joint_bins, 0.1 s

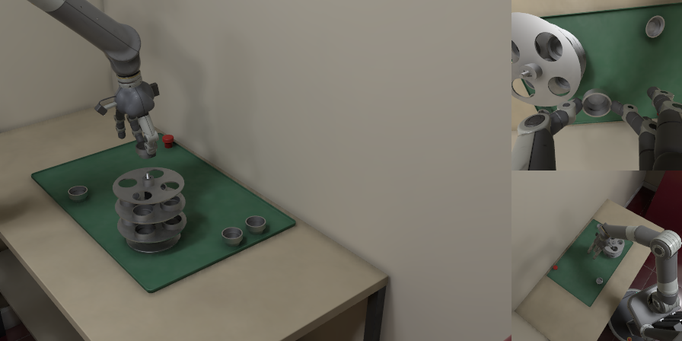R joints 1 28 19 107 -22 45 -101, 596 154 219, 12 8 -99, -38 92 2, 47, tips 0 -36 176, 30 95 176, 0 34 178, -30 95 176. Torso joints 841. Base. Camera 653 -1401 999, 13 86 -49, 99 -15 0

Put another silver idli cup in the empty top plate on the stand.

136 128 128 127 129 130 119 54 128 128 128 128 128 128 128 128 128 128 128 128 128 128 128 128
